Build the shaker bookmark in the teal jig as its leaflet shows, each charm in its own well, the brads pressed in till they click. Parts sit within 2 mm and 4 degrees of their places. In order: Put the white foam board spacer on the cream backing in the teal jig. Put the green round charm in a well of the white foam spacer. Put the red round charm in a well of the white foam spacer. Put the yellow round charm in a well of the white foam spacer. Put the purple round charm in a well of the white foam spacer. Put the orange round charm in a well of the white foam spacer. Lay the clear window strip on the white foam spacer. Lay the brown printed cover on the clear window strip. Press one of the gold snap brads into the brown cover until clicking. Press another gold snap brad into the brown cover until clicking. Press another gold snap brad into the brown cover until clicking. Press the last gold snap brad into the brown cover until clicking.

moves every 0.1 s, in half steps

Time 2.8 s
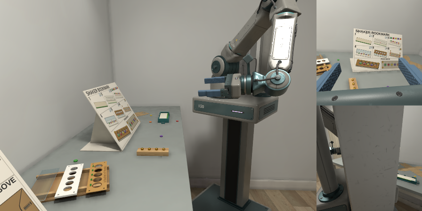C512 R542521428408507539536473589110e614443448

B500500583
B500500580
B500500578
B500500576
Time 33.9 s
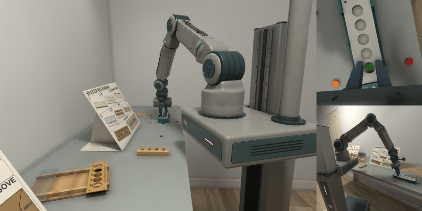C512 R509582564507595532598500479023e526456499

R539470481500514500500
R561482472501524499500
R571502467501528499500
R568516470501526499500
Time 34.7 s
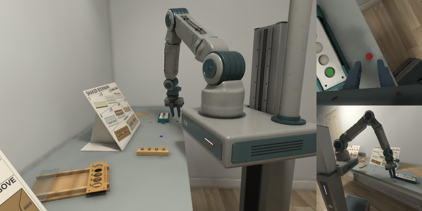C512 R528582555516594530589500455030e524450494

hold
hold
R505512510
R509524519
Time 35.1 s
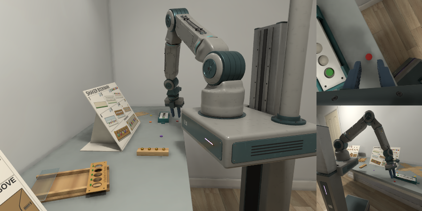C512 R529582555516594530589500455030e524451495

R511530521
R506528517
R505522510
R503518503
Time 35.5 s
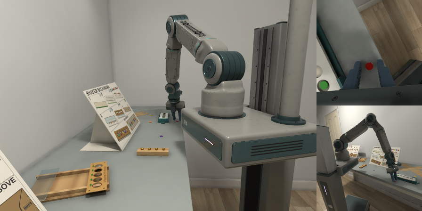C512 R531588559516594530589500455030e525457499

R501510501
hold
R500500500
R500500500500500500483
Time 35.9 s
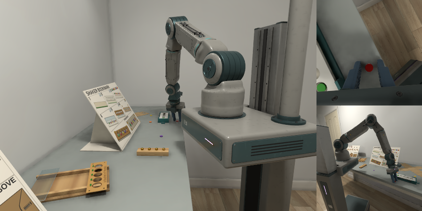C512 R531590559516594530589500455030e524458500

hold
hold
hold
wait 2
R496478502
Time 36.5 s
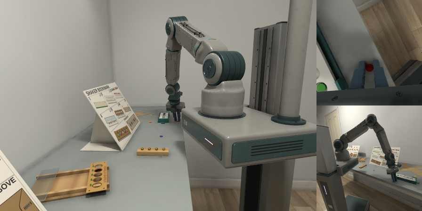C512 R531590559516594530589500455015e524458500

R487458505500496500500
R461448513500486500500
R436452522500478500500
R421466530500474500500
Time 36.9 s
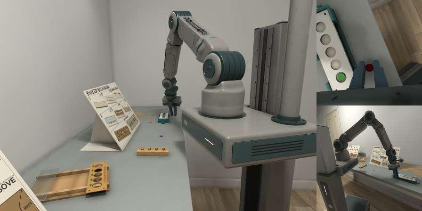C512 R523580562513594532593500463015e528452497

R420484527500474500500
R436496522500480500500
R457502515500486500500
R479504508
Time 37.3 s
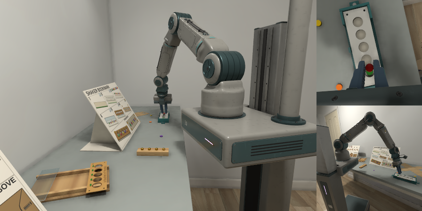C512 R509578567508594533598499478015e528455499

hold
hold
hold
R502512510499498501500
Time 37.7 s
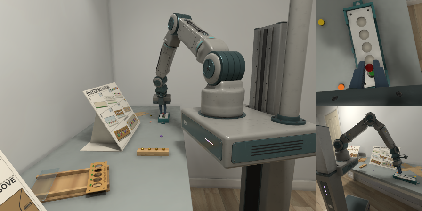C512 R508579568508594533598499479015e527455499

R505524518
R505528515
R502520507
R501510501
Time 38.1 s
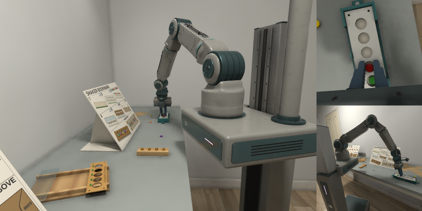C512 R509584570507594533598500480015e528460502

hold
R500500500
hold
R499500499501500501508
R500500500
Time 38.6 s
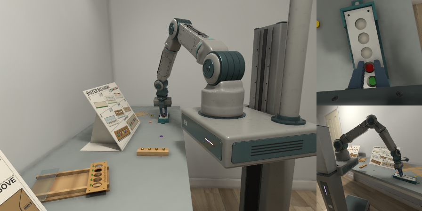C512 R509584570507594533598500480023e528460502

R500496500
R496480504
R489466512500498500507
R470466535501494499500
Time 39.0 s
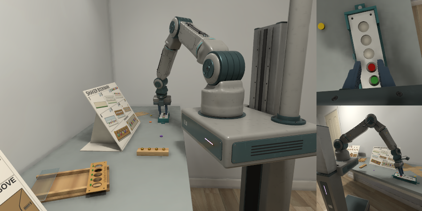C512 R508580572506594533598501481030e529458502

R451478556501490499500
R439494569503488500500
R439506572503486500500
R443516567503486500500
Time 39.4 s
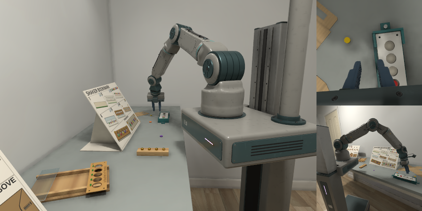C512 R496578586504594535599500489030e529468507

R449522562503488500500
R461518545503490500500
R473512529503494500500
R486506515
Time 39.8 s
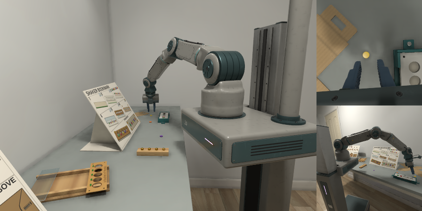C512 R488581595502593536600499496030e526482511

hold
hold
hold
R499510510
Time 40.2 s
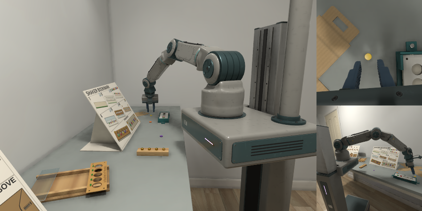C512 R487582597502593537600500497030e526483511

R498524520
R498530523
R499526518
R500522511
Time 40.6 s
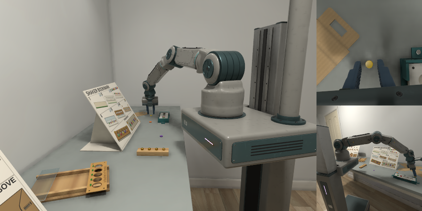C512 R486587601502593537600500496030e525493512

R499518504
R499510501501500501500
hold
hold
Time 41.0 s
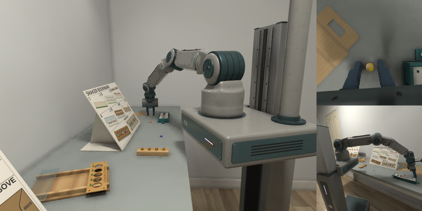C512 R486590602501593537600500497030e525495512

R500500500500500500483
hold
hold
hold
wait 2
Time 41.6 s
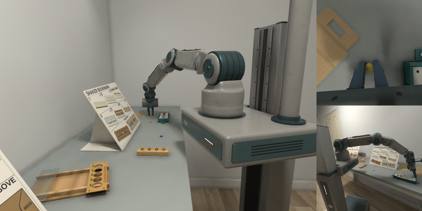C512 R486590602501593537600500497015e525495512

R504480496
R511458488
R528448469501502499500
R546452447500506500500
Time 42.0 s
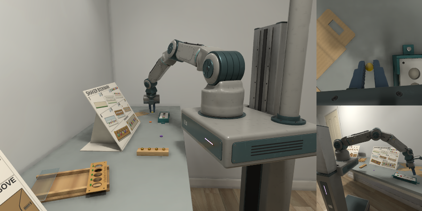C512 R490582597502593538600500496015e527484511

R558462431500508500500
R563476425500508500500
R562492427499506499500
R557502433497506500500
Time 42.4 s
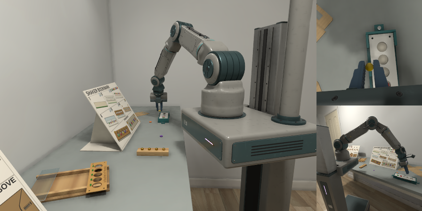C512 R504577581504593538600500490015e530463505

R543506447
R530506465499504499500
R515504484
R503502494
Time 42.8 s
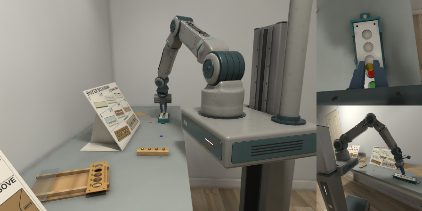C512 R509578575505593537599500488015e530458501

hold
hold
R502512510
R505524518
R504526517
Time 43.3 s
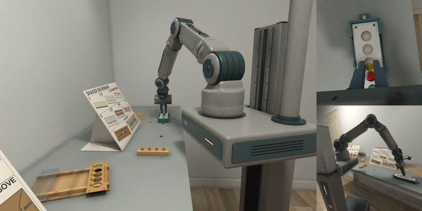C512 R509581576505593537599500488015e530460503

R500520508
hold
R500502500
hold
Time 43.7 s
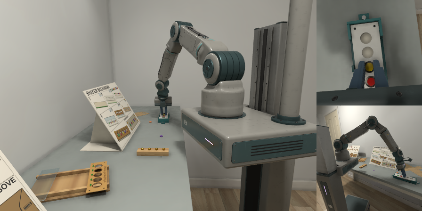C512 R510584578505593537599500488015e530463504

hold
R500500500500500500508
hold
hold
hold
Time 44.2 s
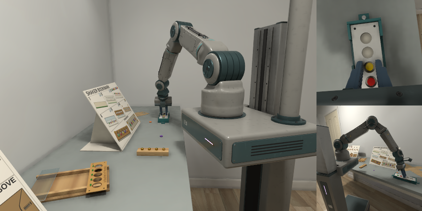C512 R510584578505593537599500488023e530463504

R498490496
R497470489
R489460471500502500507
R476466440499506501500
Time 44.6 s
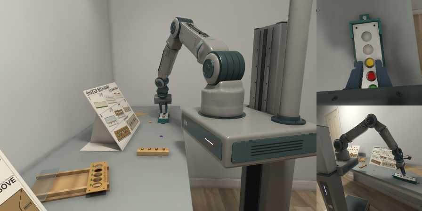C512 R509579575505593537599500487025e530458501

R468478416497510500500
R469484406497512500500
R472486403497512500500
R476490402499510499500
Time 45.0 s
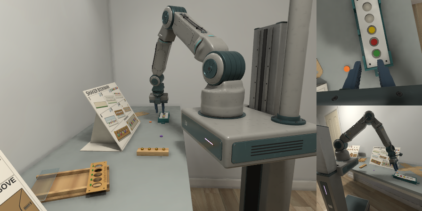C512 R502574555507593535598500479030e519448490

R478494400499510499500
R482496399497512500500
R487496399497512500500
R490500398497510500500
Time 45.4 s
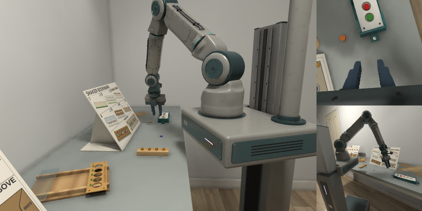C512 R498573533510594533596500471030e507441475

R493502398497510500500
R500506400497512500500
R506510399497512500500
R509518399499512499500
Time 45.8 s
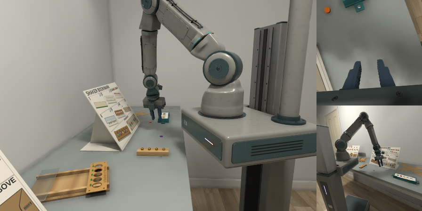C512 R498575511512595531593500463030e498439460

R510524403499510499500
R512528410497510500500
R513526430497508500500
R511520450500506500500
